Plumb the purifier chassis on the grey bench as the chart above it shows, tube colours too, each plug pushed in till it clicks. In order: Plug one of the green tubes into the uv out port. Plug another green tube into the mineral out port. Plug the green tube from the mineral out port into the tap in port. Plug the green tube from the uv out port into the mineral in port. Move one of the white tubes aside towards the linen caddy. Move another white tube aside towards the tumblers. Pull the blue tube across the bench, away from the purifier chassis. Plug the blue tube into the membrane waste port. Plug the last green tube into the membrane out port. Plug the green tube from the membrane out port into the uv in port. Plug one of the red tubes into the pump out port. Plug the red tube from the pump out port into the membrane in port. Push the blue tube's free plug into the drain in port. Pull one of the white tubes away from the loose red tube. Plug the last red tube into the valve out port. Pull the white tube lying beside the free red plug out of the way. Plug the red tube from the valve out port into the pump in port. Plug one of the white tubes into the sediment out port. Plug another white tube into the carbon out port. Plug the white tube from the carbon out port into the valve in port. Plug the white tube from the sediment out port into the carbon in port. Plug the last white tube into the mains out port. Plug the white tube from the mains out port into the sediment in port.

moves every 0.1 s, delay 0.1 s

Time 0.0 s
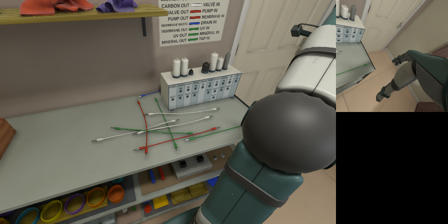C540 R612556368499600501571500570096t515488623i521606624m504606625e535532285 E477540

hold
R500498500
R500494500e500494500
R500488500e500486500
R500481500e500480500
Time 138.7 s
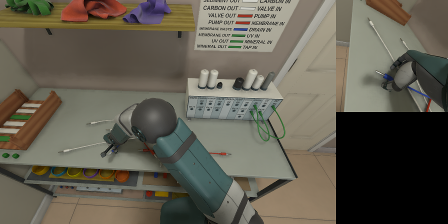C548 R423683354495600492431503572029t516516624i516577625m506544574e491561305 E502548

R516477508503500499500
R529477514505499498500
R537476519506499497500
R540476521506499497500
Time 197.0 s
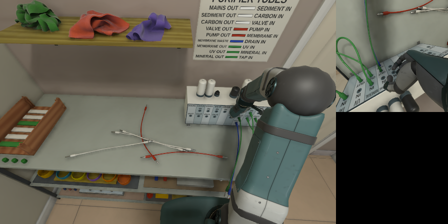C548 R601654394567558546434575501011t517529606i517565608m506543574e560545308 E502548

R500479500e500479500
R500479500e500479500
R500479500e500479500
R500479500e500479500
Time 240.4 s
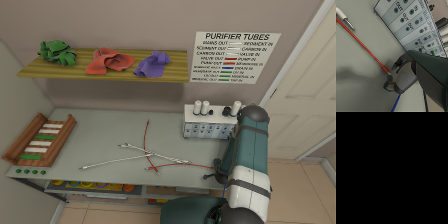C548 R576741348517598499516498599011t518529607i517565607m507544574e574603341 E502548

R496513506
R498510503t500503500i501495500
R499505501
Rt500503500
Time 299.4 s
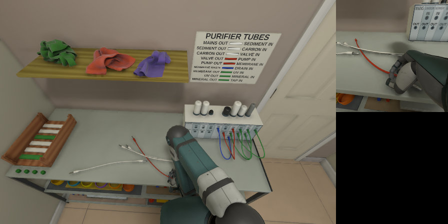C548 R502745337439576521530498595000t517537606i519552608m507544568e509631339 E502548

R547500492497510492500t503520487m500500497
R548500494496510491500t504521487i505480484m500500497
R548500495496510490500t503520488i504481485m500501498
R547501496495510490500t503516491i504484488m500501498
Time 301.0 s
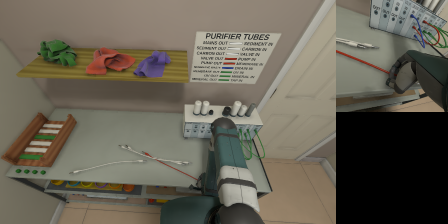C548 R546746332472594521555498584000t517537606i519552609m507545562e556626346 E502548

Ri502488492
hold
hold
hold
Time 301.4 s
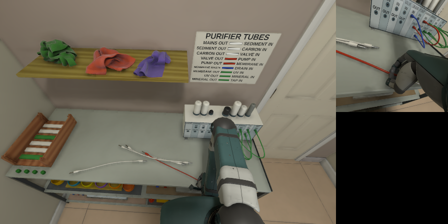C548 R546746332472594521555498584000t517537606i520552609m507545563e556626346 E502548

hold
R509500498498500497500
R519499495496500494500
R529498494495500491500
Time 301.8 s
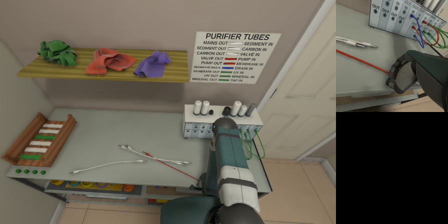C548 R549746332475595519555498584000t517537606i520552609m507545563e558626345 E502548

R536498494494499489500
R539499495493498488500t502512493i502487491
R539500495492497488500t502515492i503485489
R538501497493496488500t502517490i503483487
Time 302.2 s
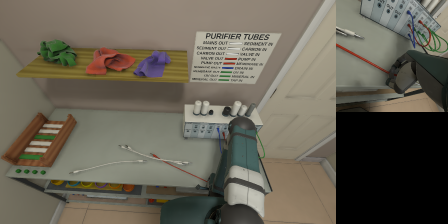C548 R563746329490599510553497585000t517537606i519552609m507545563e572621342 E502548

R535501498493495489500t503519489i504482486
R528501499494496491500t503520487i505480484
R520501499496497494500t503522486i505478482
R512501499
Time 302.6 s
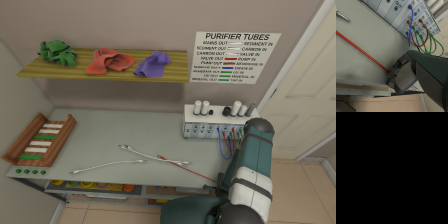C548 R576746328503600501547498588000t517538606i519552609m507545563e584616337 E502548

R506501500499499498500
hold
hold
R501501499
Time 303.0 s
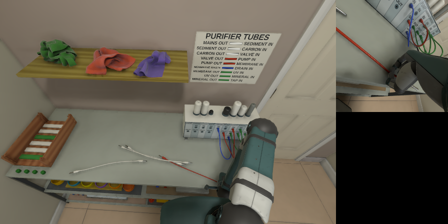C548 R579746328506600499545498589000t517538606i519552609m507545563e587615335 E502548

hold
hold
hold
R501501500i505479482
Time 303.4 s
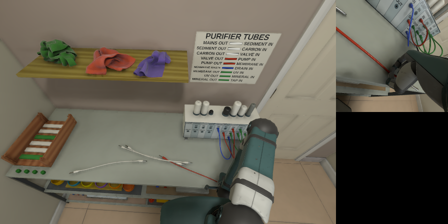C548 R579746328506600499546498589000t517538606i519552609m507545563e587615335 E502548

R502501500499499499500t502515491i503486488m500499503
Rt501502498i501500496m500499506
R503501500499499499500t500493501i499511499m500498508
R509500499498495494500t500491501i498512499m500499508
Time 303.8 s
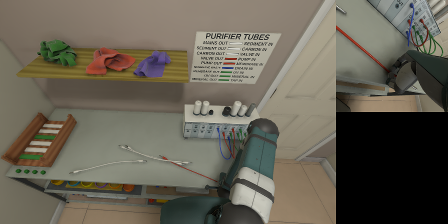C548 R580746328507600498545498590000t518538605i519554608m507544567e587615335 E502548

R517499500496489489500t500493502m499500506
R520499504494484485500i499504501
R519500509494481483500i500499500
R515500513496480482500t500503499i501496499m500500499
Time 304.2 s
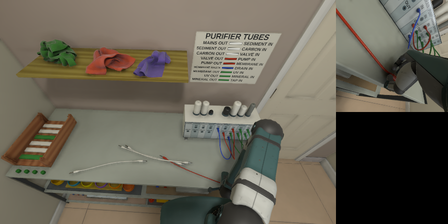C548 R587746329524597495528498596009t518530607i518565608m506543574e590614333 E502548

R511500516497480481500t500501500i500499500m500500501
R508500518499482483500t500504499i500497499m501500500
R505500517499485485500t500506498i500495498m500500497
R502500511500491491500t501506497i501494497
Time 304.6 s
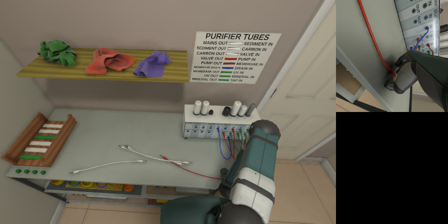C548 R592746336548588502500498600004t518533606i518562607m506543574e588616334 E502548

Rt500498501i500499501m500500501
R500501500t500504498i501494498m500500502
R500502500500500500500t501513493i502487493m500501499
R500502500t502517490i503484490m500500497
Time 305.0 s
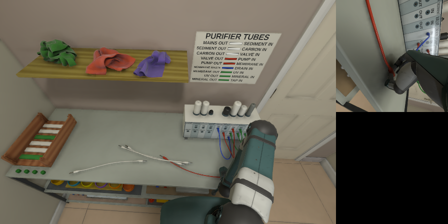C548 R593746338553585504495498600001t518535605i518559607m506543573e587617335 E502548

Rt503518489i504483489m500500497
Rt502518489i504482488m500500497
Rt503519489i504480488m500500497
Rm500500497
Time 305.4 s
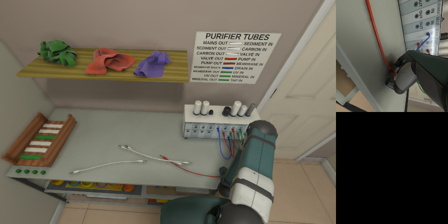C548 R593746338553585504495498600000t518537604i518559607m506544569e587617335 E502548

Rm500500497
hold
R500502499i504481487m500500497
hold
hold
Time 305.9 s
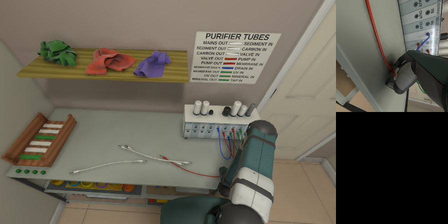C548 R593746338553585505495498600000t518537605i518558607m506544565e587617335 E502548

Rm500501499
hold
R500501499
R500491500499500501500
R499479501497500502500
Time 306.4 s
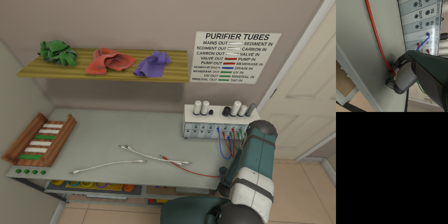C548 R593745338553585504495498600000t518537605i519558607m506544563e587617335 E502548

R497463506493499505500
R495452510488498508500
R493447514484497510500
R491446517482497511500
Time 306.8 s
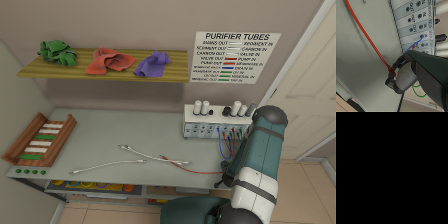C548 R591730341545589495492510599000t518537605i519558607m506544563e584597335 E502548

R490448524482496511500
R490452532484495509500
R490462543488494507500
R490471551491493504500t502519489i504480486m500501500
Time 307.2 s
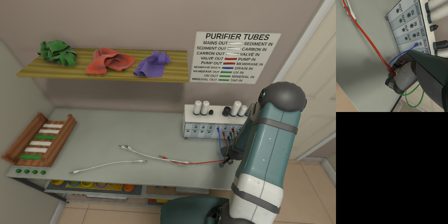C548 R587709351534591476483531594000t518537605i519558607m506544563e573566326 E502548

R491479556495491502500
R491485558498490500500
R489492556498487499500
R486497552496482497500
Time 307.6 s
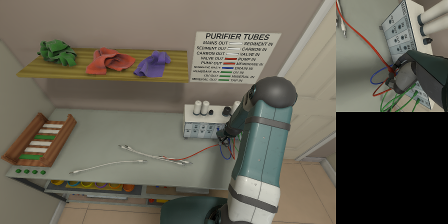C548 R583701374536590475470537588000t518537605i519558607m506545563e565562326 E502548

R484506539495475495500
R484513524494470494500
R484519510494468493500
R485522502494467493500
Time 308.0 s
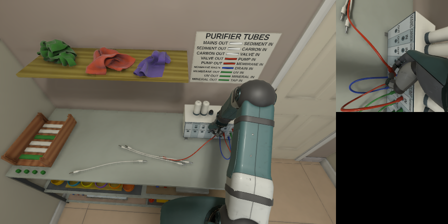C548 R578704388551585483444547568000t518537605i519558607m506545563e560570333 E502548

R487524498495467493500
R490525498495467493500
R493525499496467493500
R496526501497468494500
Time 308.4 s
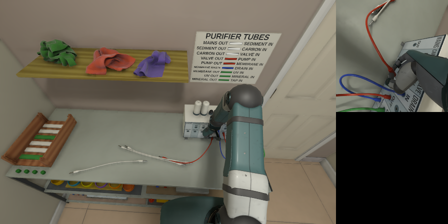C548 R574714389562578505425558531000t518537605i519558607m506545563e557577338 E502548

R499526504498470494500
R500524508499474495500
R501517513499483497500
R501510515500492499500
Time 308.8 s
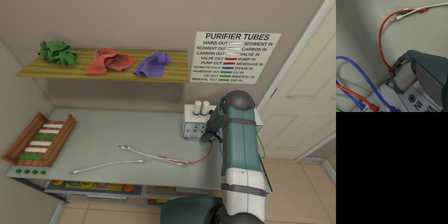C548 R573724392562574528424565498000t518537605i519558607m506545563e556586342 E502548

R501504511500497500500t503518490i505480485
R500501506
hold
hold
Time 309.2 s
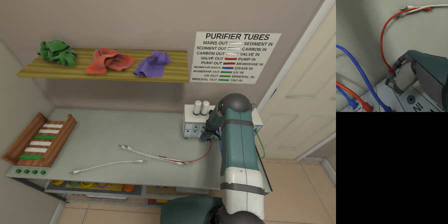C548 R574726396561573530424565495000t518537605i518558607m506545563e556591343 E502548

hold
R502501504500500500500
R503501507
R502501506
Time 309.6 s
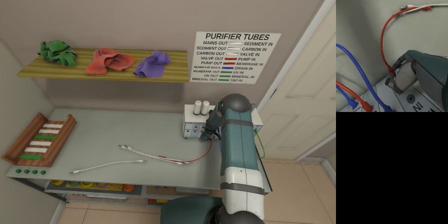C548 R574726397561573530424565495000t518536605i518558607m506545563e556591343 E502548

R501500504
R500500504
R500500505
R500500505
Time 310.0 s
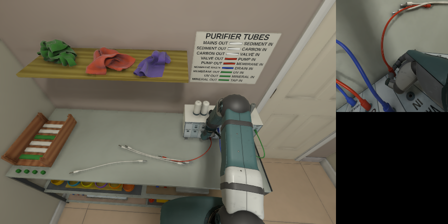C548 R574726399561573530424565495000t518536605i518558607m506545563e556593344 E502548

R500499505
hold
hold
hold
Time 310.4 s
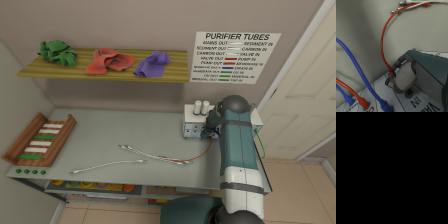C548 R574726401561573530424565495000t519536605i518558607m506545563e556593344 E502548

hold
hold
R500499508497502501500
R500499514495504502500t501514493i504484489
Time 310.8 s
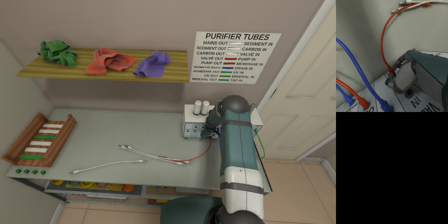C548 R574726401561573530424565495000t519536605i518558607m506545563e556593344 E502548

R500500511496504501500t500505498i501494497
R500500504t500499500i500501500
Rt500496501i500503500
R500499500500500500500t500495502i500504500
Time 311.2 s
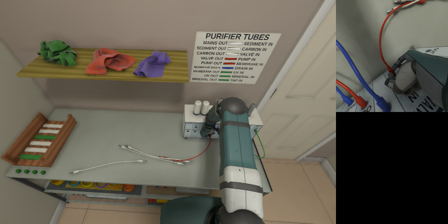C548 R574726404561575524423564495002t519535605i518560608m506545563e556597345 E502548

R499500500
R497500499501500500500t500498499i500502500
R497500494506498499500i499502500m500499502
R499499489512496497500t499499499m500499505
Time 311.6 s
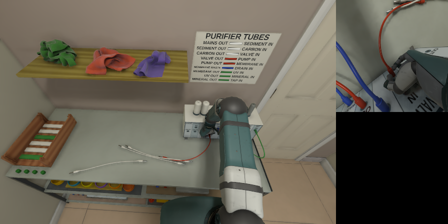C548 R573726404561575525423564496008t519531606i518563607m506545563e555596345 E502548

R500499486514495497500t499499501m500500506
R500499488513496497500m500499509
R500501493509498498500t499502500i500498499m500499506
R501502497t499500500i500499500m500499505
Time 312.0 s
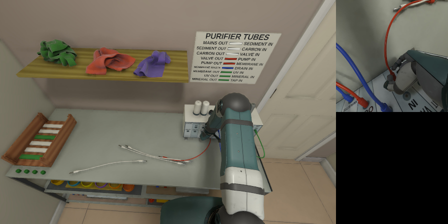C548 R573725400562566542426567504009t518530606i518564607m506544571e555591343 E502548

Rt500502499i501498499m500500501
Rt500500501i500500501m500500501
Rt500504501i500496501
Ri500496501
Rt500504500i500495500
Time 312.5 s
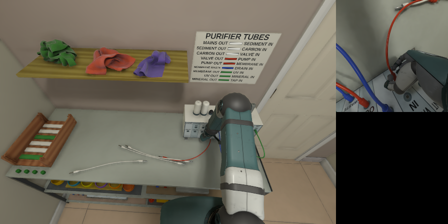C548 R573726399563565543427568505006t518532606i518563608m506543574e555590343 E502548

Ri501495500
Rt500502500i501495500
Ri501495500
Rt500501498i500496497
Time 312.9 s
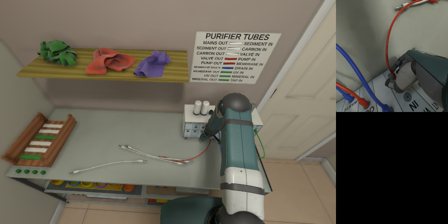C548 R573726399563565543427568505000t518536607i519557608m506543574e555590343 E502548

Rt501512493i502487492m500500498
Rt503520487i505481486m500500497
Rt503521486i504480485m500500497
Rm500500497
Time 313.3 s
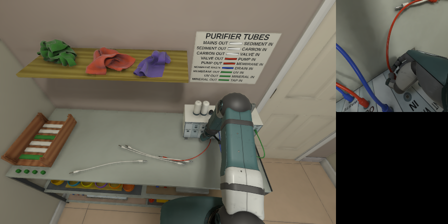C548 R574726399563565543427568505000t518537605i520554607m506543572e555590343 E502548

R501501500t503520487m500500497
Ri504481486m500500497
Ri504480486m500500497
R501500500500499500500
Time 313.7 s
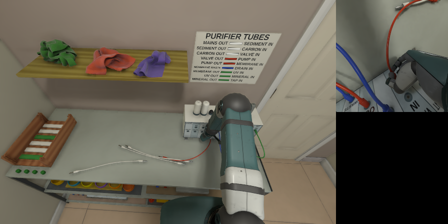C548 R574726399563565543427568505000t518538605i519554607m507543569e555591343 E502548

R501500502t503520487m500500497
R501499504500500500500
R500499506
R500499509m500501498
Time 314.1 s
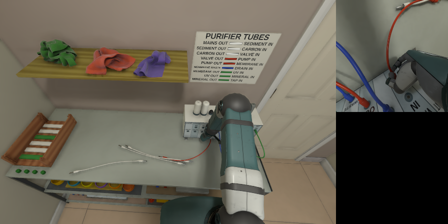C548 R574726400563565543427568504000t518538605i519554607m507543565e556591343 E502548

R501499511
R502498512
R502498513
R501499511
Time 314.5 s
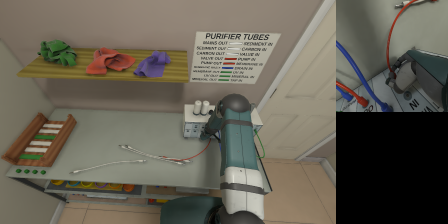C548 R574726402563565543427568504000t518538605i519554607m507544564e555592344 E502548

R501499511
R501499510
hold
hold
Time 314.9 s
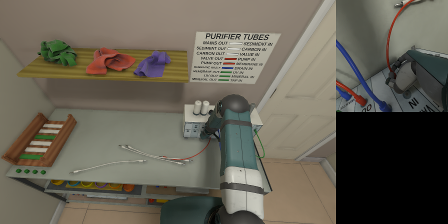C548 R574726404562565543427568504000t518538604i519554606m507544564e555593345 E502548

R502499505t502518490i504483489
R501498501t500509496i501493495m500500504
Rt500497502i499505500m500500506
R500498501t500493502i499509501m500499506
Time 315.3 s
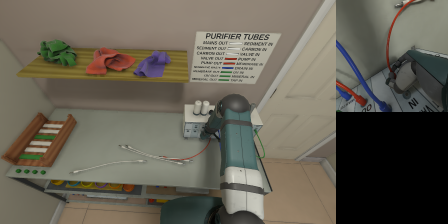C548 R574726403563565543427568504000t518538605i519554607m507544565e555592344 E502548

R495492497500500500500t500492502i499510501m500500503
R488486492500500501500i499508501m500500502
R478482488501506504500t500498500i500502500m500500505
R469483487503514508500
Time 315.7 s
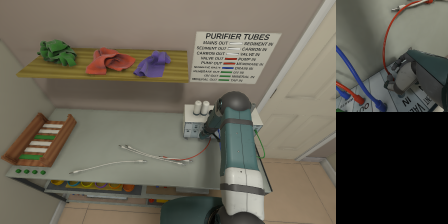C548 R571722400562566543426567505009t518530607i518565608m507544570e554588343 E502548

R463492488504521512500
R462502489504525514500i500499500
R461507489504527515500
R460508488504527516500
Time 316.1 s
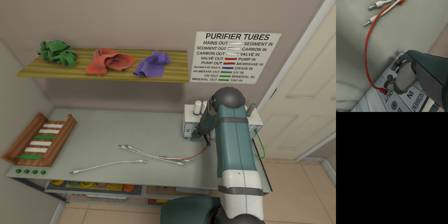C548 R556720395561574527421553532008t518530606i518564608m507544574e547583341 E502548

R460508488504526516500
R460509487503526517500
R460509488503526517500
R461508488503525518500
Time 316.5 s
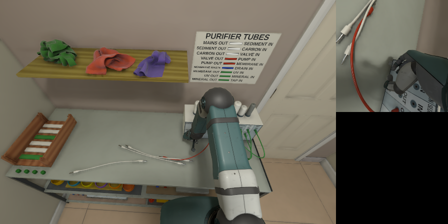C548 R539724389549587510430532564008t518530606i518564608m507544574e538584342 E502548

R461508488502525518500
R461509487501525519500
R460509488501524519500
R460509488501524520500
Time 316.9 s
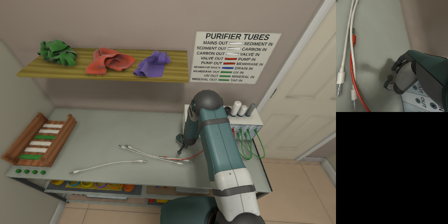C548 R523728384526596499451514586008t518530606i518564608m507544574e531586342 E502548

R461509487500524520500
R461509487499523521500
R461509488498523521500
R461509487497522521500
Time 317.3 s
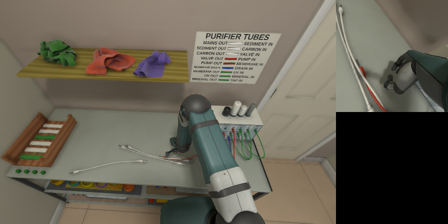C548 R505732379496600494480505598008t518530606i518564608m507544574e522590341 E502548

R461509487497522521500
R462509487497521521500
R466508489497518520500
R470507490496515517500
